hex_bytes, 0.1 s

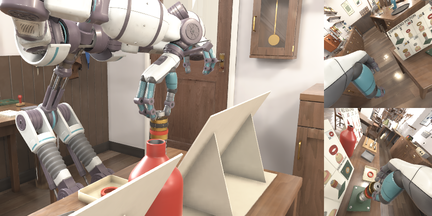R -7 197 898, 1 100 1, -79 1 -62, 36, tips 22 30 153, 33 86 155, 9 86 154. L 144 110 1301, 0 100 0, -83 0 55, 60, tips 21 -18 154, 30 -98 155, 6 -98 154. Base. Camera 408, 0 20 98, 100 -1 0

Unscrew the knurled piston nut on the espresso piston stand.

7FD7FD7FC802806A9EB1B8008008008008008008008008008008008008008008007F7800800800800800800800800800800800800
